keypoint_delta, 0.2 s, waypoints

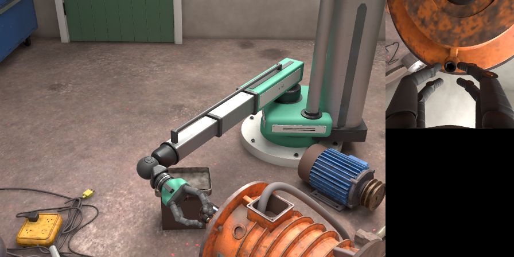R 18 888 998, 67 19 -71, 64 -62 44, 29, tips 18 -22 146, 18 22 146, -18 22 146, -18 -22 147. Camera 1184, 0 51 86, 100 1 0

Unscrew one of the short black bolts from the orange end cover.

R496503497509520516490494487t500500500i500500500m500500500r500500500
